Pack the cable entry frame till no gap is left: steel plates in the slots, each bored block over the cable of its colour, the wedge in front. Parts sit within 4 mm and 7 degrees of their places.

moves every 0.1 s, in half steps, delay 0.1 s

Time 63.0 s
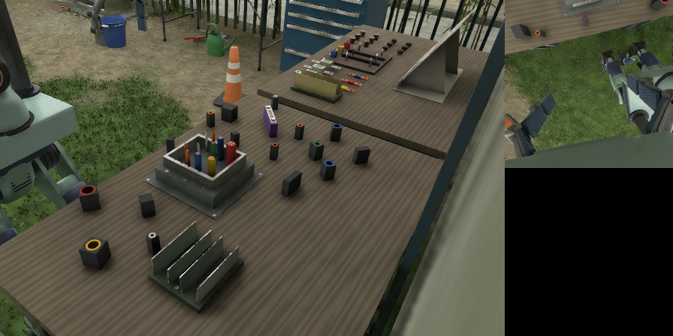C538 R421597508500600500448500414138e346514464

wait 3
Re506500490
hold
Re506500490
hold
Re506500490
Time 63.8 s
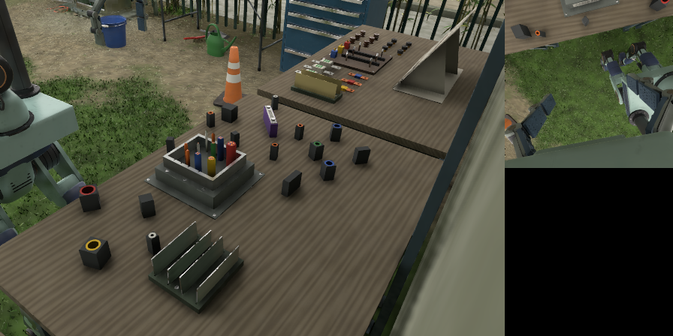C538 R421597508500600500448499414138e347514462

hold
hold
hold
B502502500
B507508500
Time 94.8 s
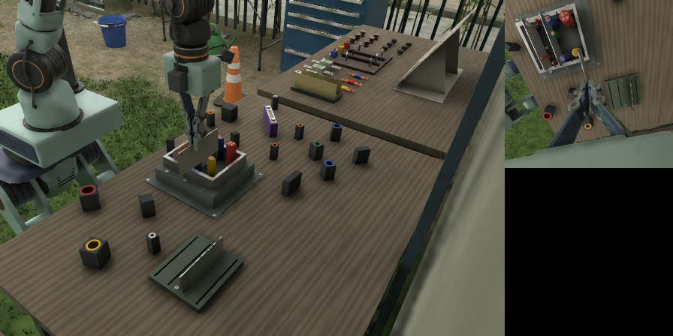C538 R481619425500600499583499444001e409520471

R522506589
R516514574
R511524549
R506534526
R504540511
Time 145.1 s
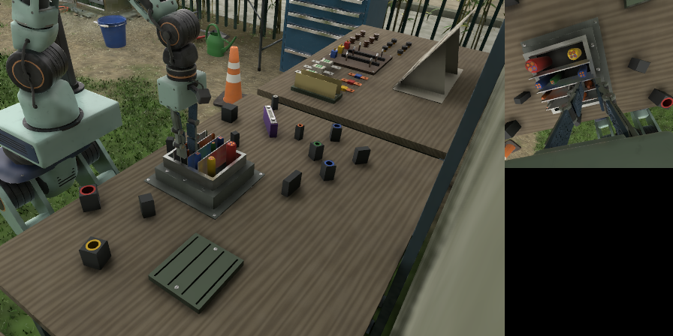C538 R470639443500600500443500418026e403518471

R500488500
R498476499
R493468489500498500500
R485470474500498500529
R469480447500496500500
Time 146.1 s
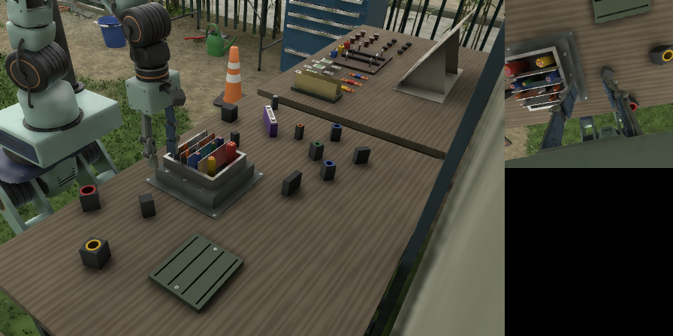C538 R456632420501600501451501413055e396516466

R441502406499486502500
R442504404497486500500
R444510405497486500500e526510472
R444518408499486502500
R449528415499486502500
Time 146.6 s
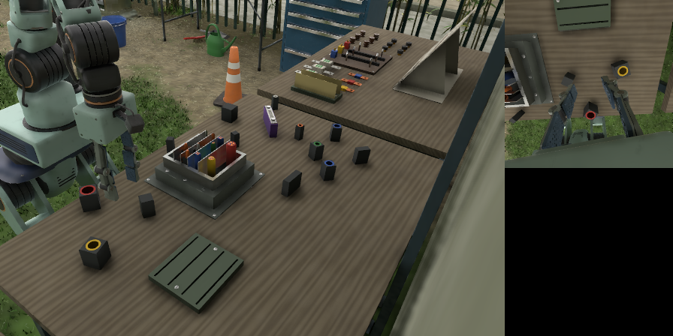C538 R442633397500600500462500408055e400518460

R454536424498488499500
R467542446498492499500
R480544468497494500500
R490540484
R497530495499498502500
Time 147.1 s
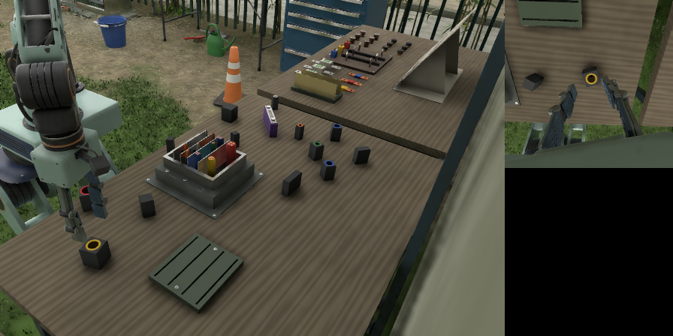C538 R431644379500600500471500404055e408524447

R500518500
R502510501
R500504500
hold
hold
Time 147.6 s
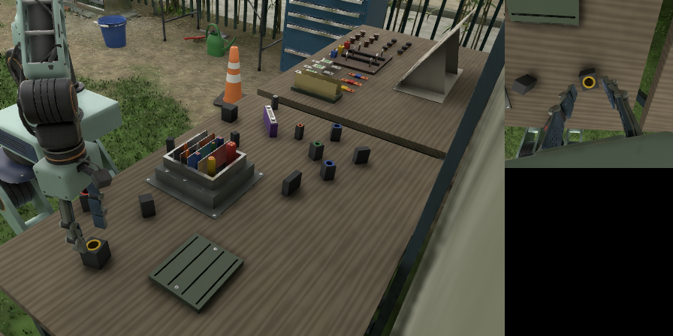C538 R431648379500600500472500404055e409525446

hold
R500506500
R499516502
R499524502
R500526500
R500524500
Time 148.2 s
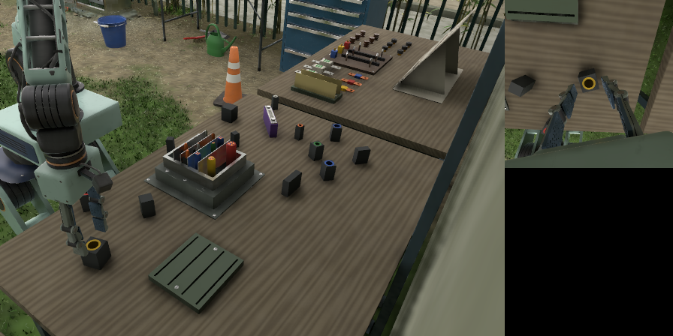C538 R431651379500600500472500404055e411526444

R500518500
R500512500
hold
R500502500
R500500500498500499460
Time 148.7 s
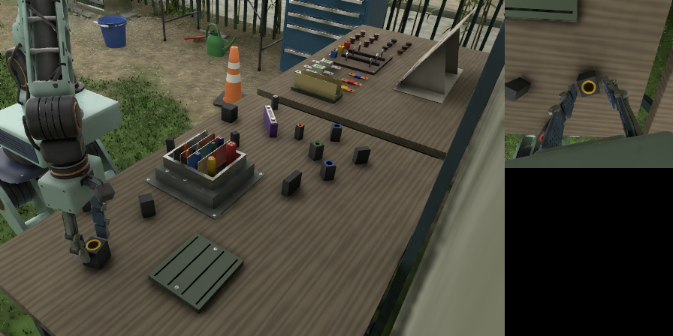C538 R431655379500600500472500404055e412527443

R500500500498500499460
R500500500500500500460
R500500500500500500460
R500500500500500500490
R500500500500500500490
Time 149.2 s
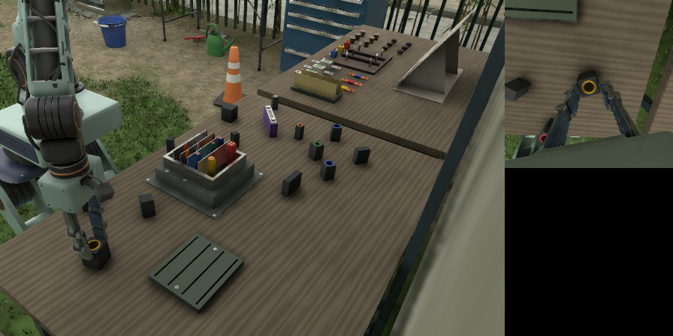C538 R430655379500600499472500404039e412527443

R500500500500500500490
hold
hold
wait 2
R500488500
R500474500
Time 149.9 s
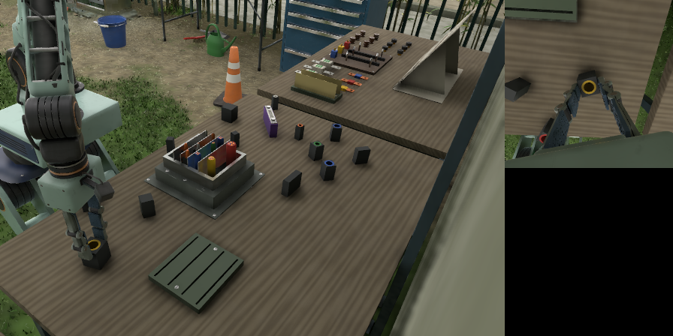C538 R430654379500600500472500404038e411526444

R503450503
R505430507502502501500
R514412517502504501500
R526408528500506500500
R539414544500508500500
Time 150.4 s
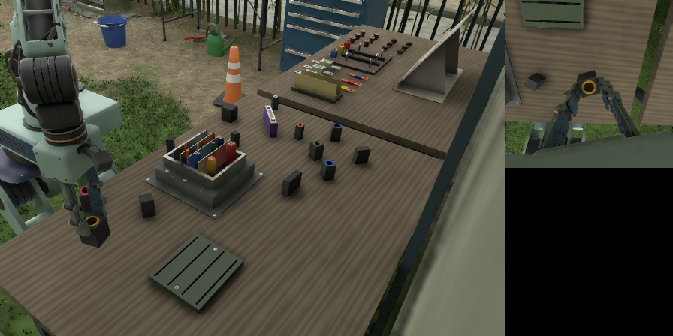C538 R434635382500600499469499405038e403520453

R553426555502510501500
R565446565502510501500
R570464572501510498500
R573476575501512498500
R573486578501512498500
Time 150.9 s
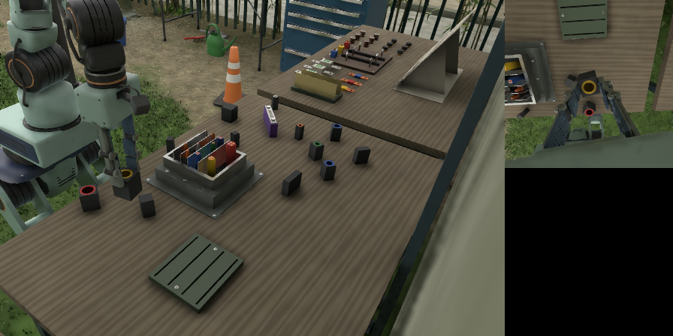C538 R451621400500600499460499408038e398517463

R578494579500512500500
R576498577502512501500
R576500577503512500500
R575500576501512498500e527506520
R570502575501510498500
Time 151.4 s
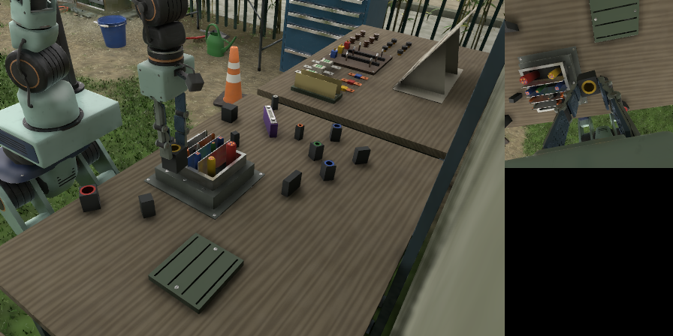C538 R472620421499600499450499414038e403518467

R567504570501510498500
R554508554500508500500
R540512542500506500500
R525516526
R512518513
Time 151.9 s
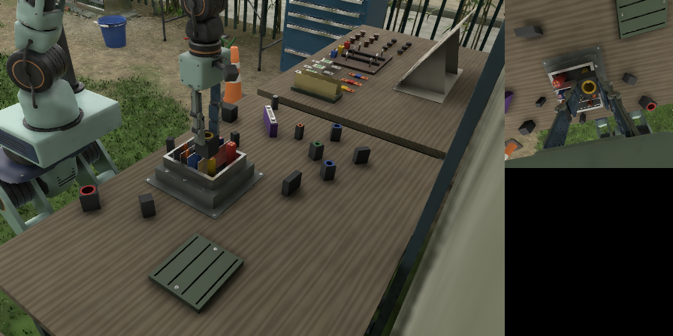C538 R484622435499600499444499417038e410520470

R506516505
R502510501
hold
hold
hold
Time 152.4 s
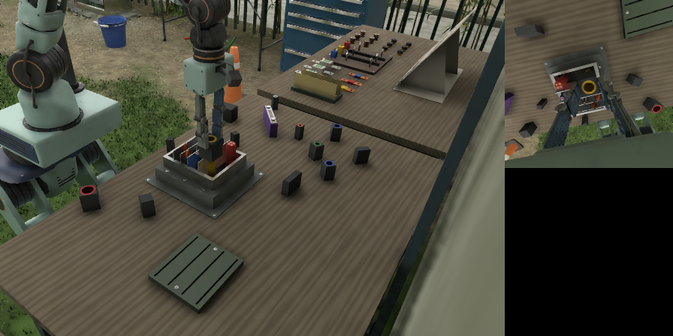C538 R485625435499600499444499417038e412521471

hold
R502502501
R503504500
R503508500
R500510500
R500510500
R500510500
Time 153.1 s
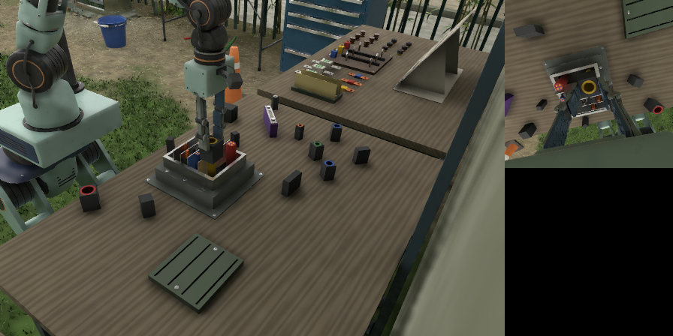C538 R486627436499600499444499417038e413521470

R500510500
R500510500
R500512500
R500512500
R500510500
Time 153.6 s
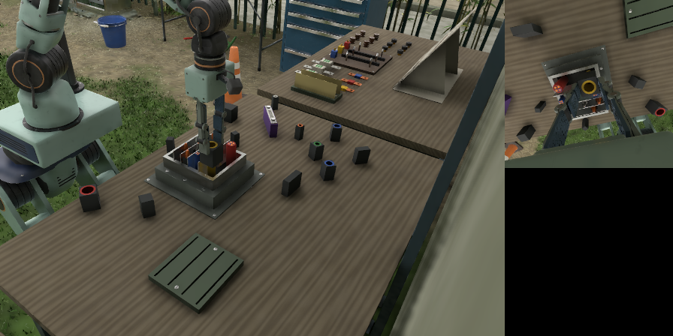C538 R486630436499600499444499417038e414522470

R500510500
R500510500
R500510500
R500510500
R500510500
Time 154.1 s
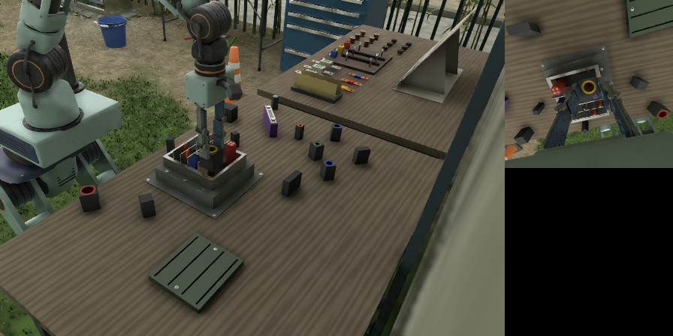C538 R486633436499600499444499417038e416523470

R500510500
R500510500
R500512500
R500512500
R500510500
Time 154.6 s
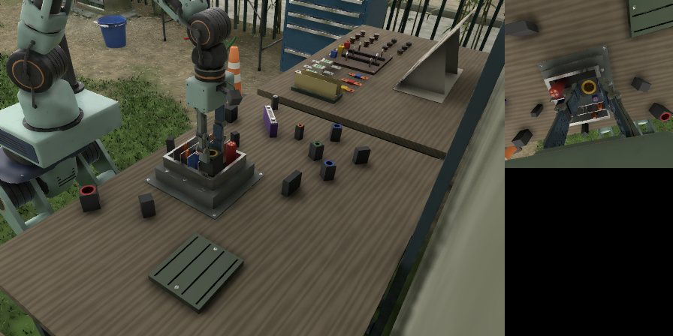C538 R486636436499600499444499417038e417523470

R500510500
R500510500
R500510500
R500510500
R500510500
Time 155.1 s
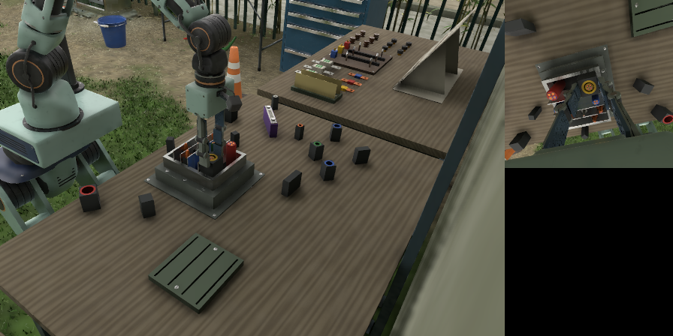C538 R486639436499600499444499417038e418524470

R500510500
R500510500
R500512500
R500512500
R500510500
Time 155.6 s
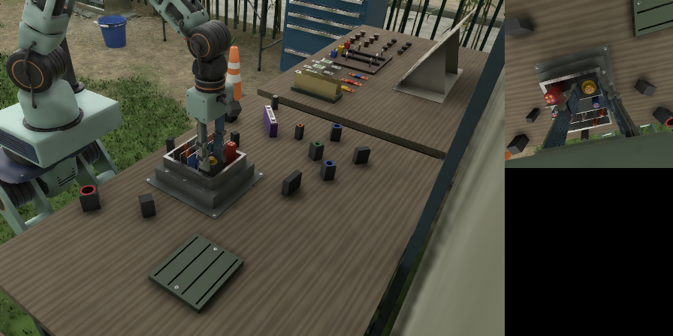C538 R486642435499600499444499417038e420525469

R500508500
R500504500500500500510
R502502501500500500507
hold
R500500500
